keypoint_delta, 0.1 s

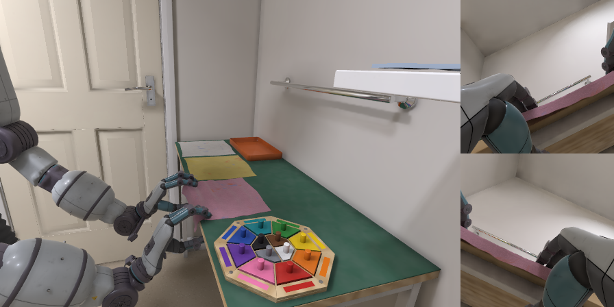R -65 418 616, 89 3 45, 3 -100 1, 64, tips 21 16 153, 30 100 154, 6 100 154. L -120 420 805, 99 4 12, -4 100 0, 64, tips 21 -16 154, 30 -100 155, 6 -101 155. Base. Camera 1128, 1 31 95, 100 -3 0

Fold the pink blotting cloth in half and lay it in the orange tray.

R500503500500505500500496500t500500500i500501500m500500500 L500503500500495500500504500t500500500i500500500m500501500 B500500500
